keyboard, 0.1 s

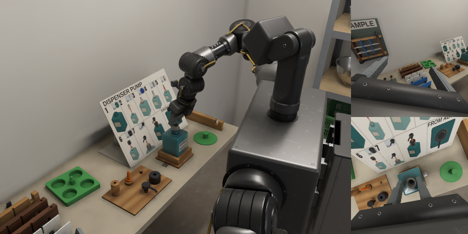R 8 793 1283, -28 92 27, 69 0 73, 36. L -240 590 503, -56 7 82, 79 36 50, 110. Camera 1758, 1 52 86, 100 -1 0

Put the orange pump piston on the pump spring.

R> a11 r3 s11 q2
